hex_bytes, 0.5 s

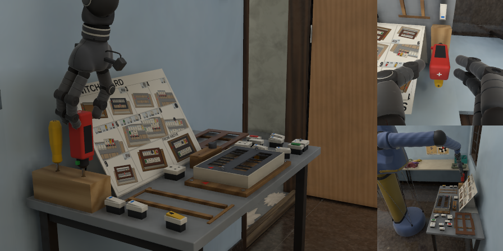R -241 244 1147, -21 97 13, -53 0 -85, 60, tips 0 -42 177, 15 41 178, -15 40 178. Camera 467, 0 23 97, 100 2 0

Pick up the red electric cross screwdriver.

7F87F1A9B80380580F9A6800800800800800800800800800
